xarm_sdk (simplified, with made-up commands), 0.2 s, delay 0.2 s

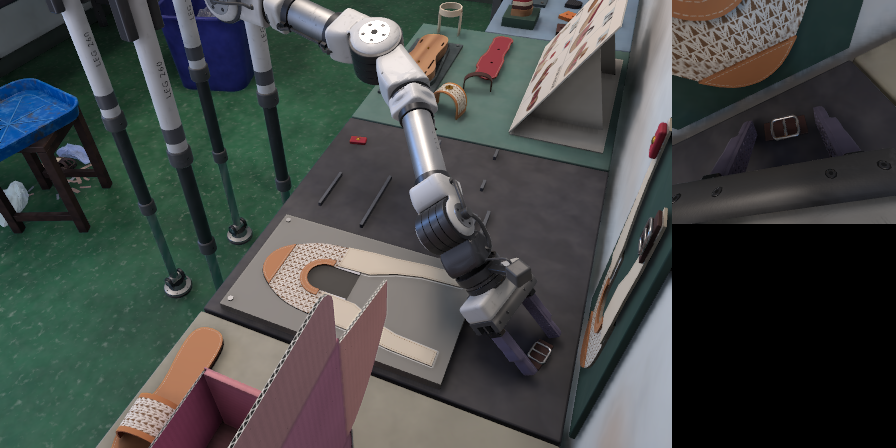R 1036 -253 797, 77 -4 -64, -5 -100 -1, 68. Base. Camera 1099 -760 1485, -46 55 -69, 80 60 -5
arm.set_servo_cartesian([1036.5, -253.2, 797.2, -179.3, -50.1, -3.6])
arm.set_gripper_position(526)
base.move(0.0, 0.0, 0.0)

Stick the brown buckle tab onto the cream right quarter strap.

arm.set_servo_cartesian([1036.5, -253.2, 797.5, -179.3, -50.1, -3.6])
arm.set_gripper_position(331)
base.move(0.2, 0.1, 0.0)
